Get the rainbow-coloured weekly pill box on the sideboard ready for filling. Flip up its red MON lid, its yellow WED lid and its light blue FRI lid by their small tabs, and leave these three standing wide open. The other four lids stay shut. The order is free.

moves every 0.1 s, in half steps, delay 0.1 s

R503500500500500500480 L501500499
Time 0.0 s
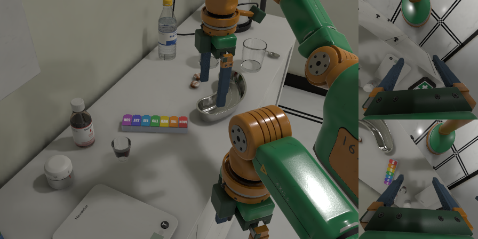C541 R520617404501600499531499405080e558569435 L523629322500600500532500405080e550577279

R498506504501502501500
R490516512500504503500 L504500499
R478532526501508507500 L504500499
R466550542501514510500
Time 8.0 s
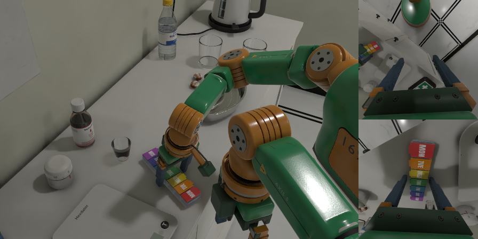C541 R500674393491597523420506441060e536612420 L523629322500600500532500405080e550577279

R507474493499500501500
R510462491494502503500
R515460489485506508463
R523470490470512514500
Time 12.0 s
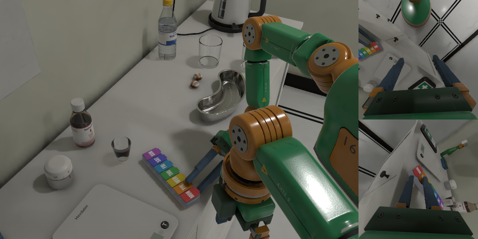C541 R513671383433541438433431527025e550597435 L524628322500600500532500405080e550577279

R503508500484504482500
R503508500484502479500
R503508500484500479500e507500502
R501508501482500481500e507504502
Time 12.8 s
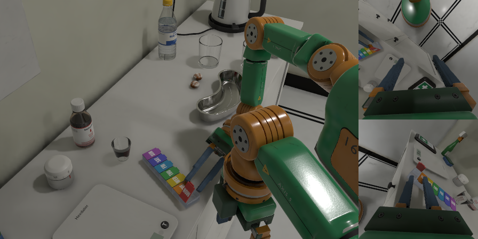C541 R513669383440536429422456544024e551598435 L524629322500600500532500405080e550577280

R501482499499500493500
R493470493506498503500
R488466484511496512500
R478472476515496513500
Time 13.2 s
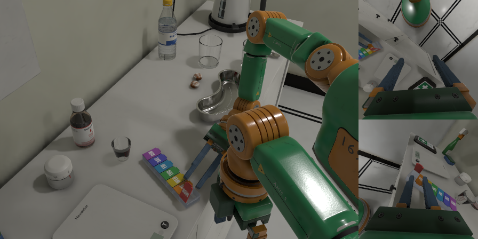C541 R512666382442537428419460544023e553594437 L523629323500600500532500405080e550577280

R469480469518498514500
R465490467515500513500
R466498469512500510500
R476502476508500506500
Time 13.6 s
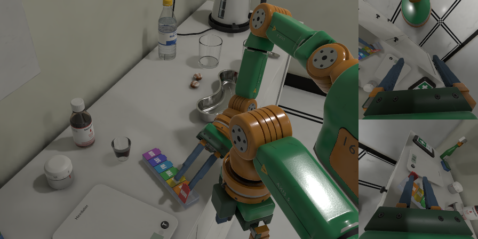C541 R505662377439540431423448537023e554592437 L523628322500600500532500405080e550577279

R488502487504500504500
R497502494
R504500502501500501500
R512500516507500505500
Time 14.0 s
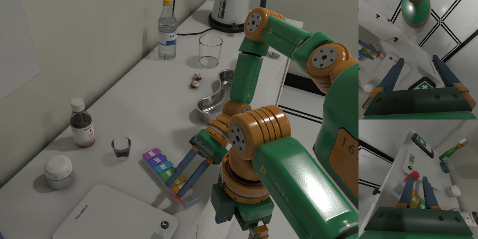C541 R501663374438540433425444535023e551594436 L523629322500600500532500405080e550577279

R518500535512500510500
R529502558516500515500
R532504574520502516500
R525512578516502512500
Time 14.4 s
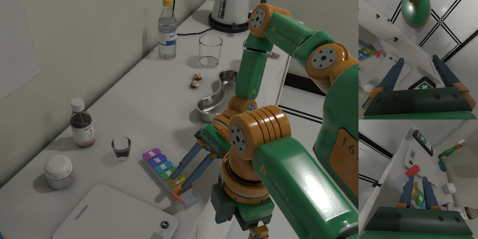C541 R505663381436542436429437530023e554591437 L523629322500600500532500405080e550577279

R517520569
R509524549501500501500
R504522529
hold
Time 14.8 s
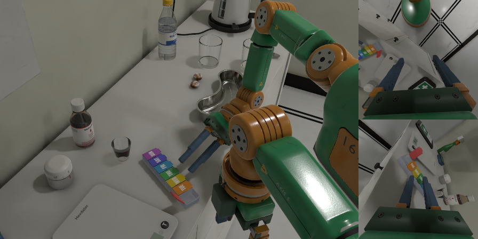C541 R509666395433542439432431526023e556591438 L523629322500600500532500405080e550577279

hold
R503500500
hold
hold
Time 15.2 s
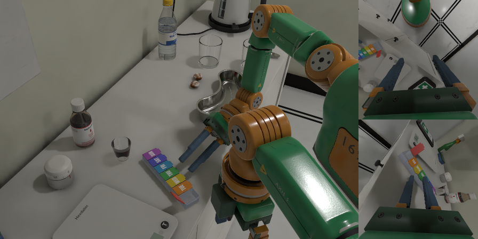C541 R509668397433542439433431526023e555592438 L523629322500600500532500405080e550577279

hold
R494508487501504501500
R487514480501506501500
R485512481
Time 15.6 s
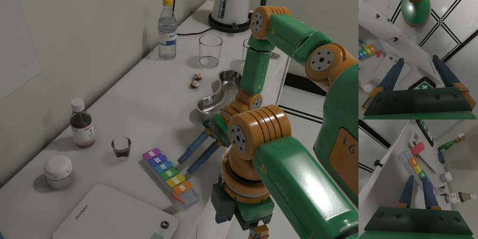C541 R508669395432542440433430527023e554593437 L523629322500600500532500405080e550577279

R488506487
R492502491
R496500496
R500502497
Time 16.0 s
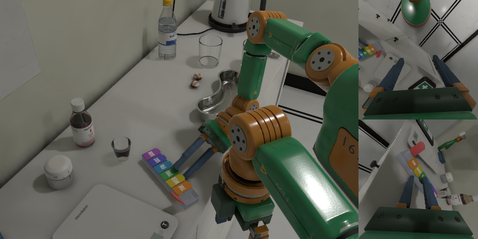C541 R505670393431542441434430527023e552595436 L523629322500600500532500405080e550577279

R500506497500502500500
R501510499495502494500
R501512499488502490500
R500510497484504485500
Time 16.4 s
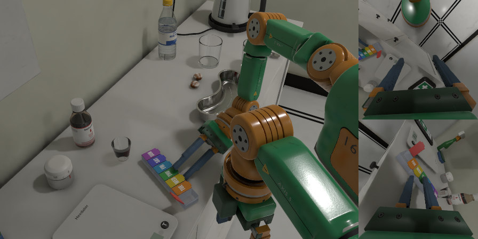C541 R505671393431541440433432530025e552596436 L524628322499600500532500405080e550577279

R500510497484504482500
R500510500482502481500
R500510500482500481500
R500508500482500481500
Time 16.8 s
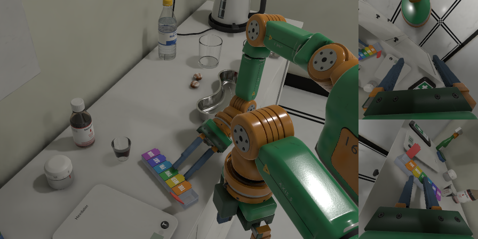C541 R505670392433538436428443540025e551597436 L524628322499600500532500405080e550577280

R499508499481500479500
R499508499481500479500
R500508500485500481500
R499496499492500485500
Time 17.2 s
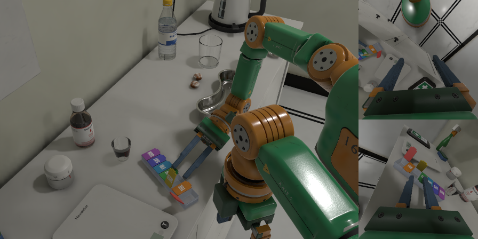C541 R505669392438536430423457547024e551598435 L524628322499600500532500405080e550577280

R497482497499500493500
R492470491506498503500
R488468484511496509500
R480472478515496513500
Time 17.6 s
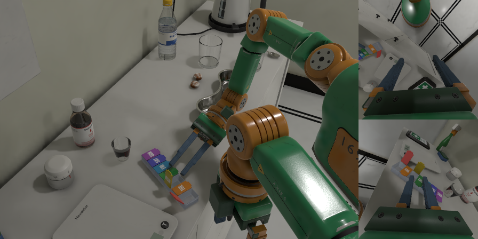C541 R503666392439538430422458546023e553594437 L523629323500600500532500405080e550577280

R469478472516498515500
R463490469516498512500
R466498469514498509500
R474502478508500506500
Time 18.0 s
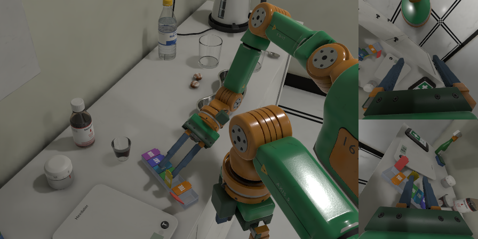C541 R496662386437540434425446539023e553592437 L523629322500600500532500405080e550577279

R488502487504500504500
R497500494
R503500500501502501500
R512500516507502505500
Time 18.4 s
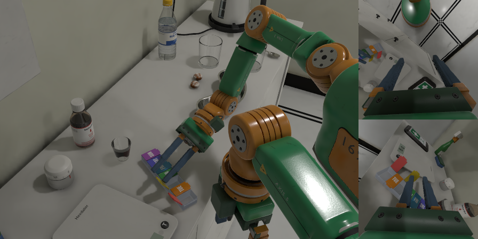C541 R493663384436540435426443537023e552593436 L523629322500600500532500405080e550577279

R521500535511500509500
R530500557518500514500
R535504574520500516500
R529512576516500512500
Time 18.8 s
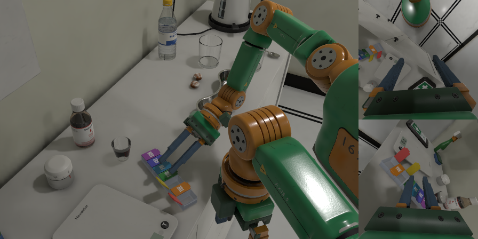C541 R497663393433542439431435531023e555591438 L523629322500600500532500405080e550577279

R520520569508500506500
R510524550
R506522527
R504512510500502500500
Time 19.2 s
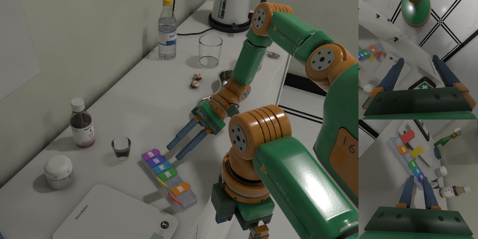C541 R501667406431542441434430527023e555591438 L523629322500600500532500405080e550577279

R501504501
hold
hold
hold
R491506490500502500500
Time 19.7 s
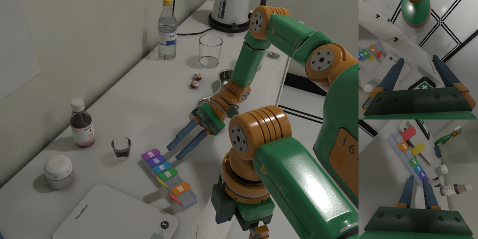C541 R501668406431542441434430528023e554593437 L523629322500600500532500405080e550577279

R481514479500504500500
R481512479500504500500
R488506487
R493500493
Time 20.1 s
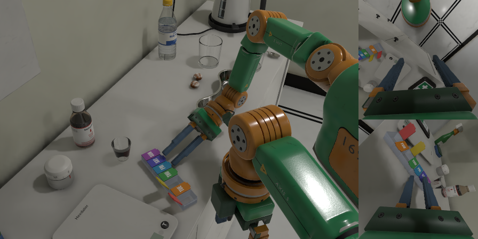C541 R498670403430542443434430529023e552595436 L523629322500600500532500405080e550577279

R496500496
R499504496
R500506497499500499500
R501510499495502494500
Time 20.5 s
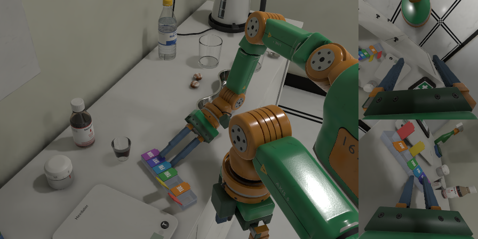C541 R496670402430542443435430529024e552596436 L523628322500600500532500405080e550577279

R501512499488502490500
R501510499484504485500
R501510499484504482500
R500510500482502481500
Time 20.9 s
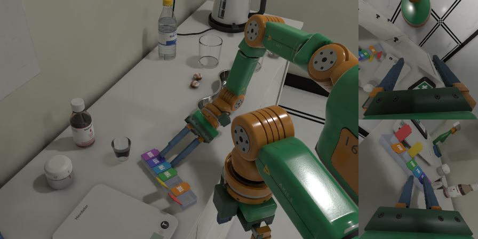C541 R496670402430540441432436536025e551597435 L524628322499600500532500405080e550577279

R500510500482500481500
R500508500482500481500
R500508500482500481500
R500510500481500482500
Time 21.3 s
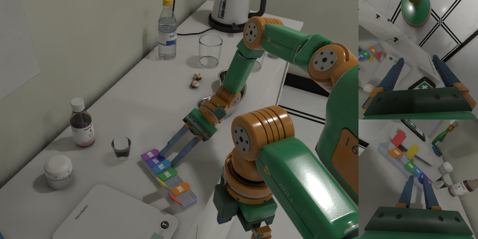C541 R497670402434538435427448544024e550598435 L524628322499600500532500405080e550577280

R500508500484500482500
R500496500491500487500
R499482499
R493470493506498503500
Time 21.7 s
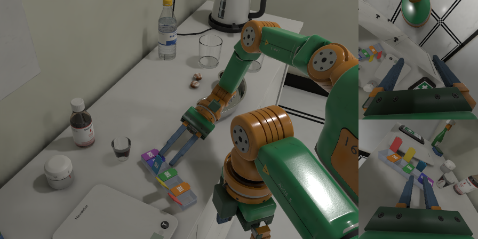C541 R496669402438536431422461549023e549599434 L524629322500600500532500405080e550577280

R488466484512496510500
R478472476516496512500
R469480472516498512500
R463488469515498511500
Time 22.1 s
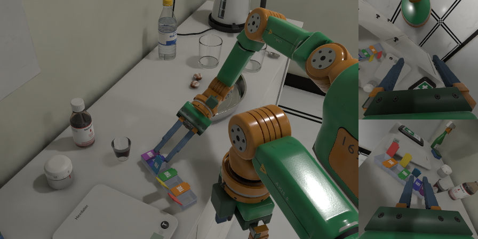C541 R493664400437538433424454545023e552594436 L523628322500600500532500405080e550577279

R462496470514500509500
R474502478510500508500
R488502487
R497500494503500503500
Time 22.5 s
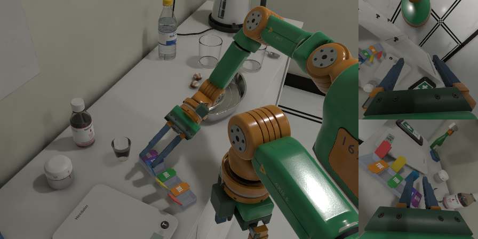C541 R485663394435541436427445539023e550594436 L523629322500600500532500405080e550577279

R503498500
R515494508
R529486517
R547474530
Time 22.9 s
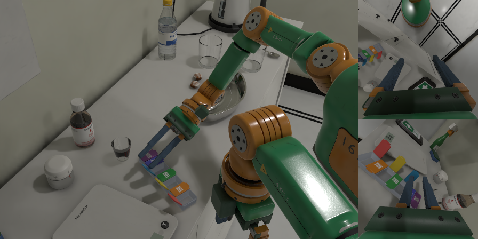C541 R485662394434541436427443539023e551594436 L523629322500600500532500405080e550577279

R558468539
R552472533
R537480523e529482508
R521490511
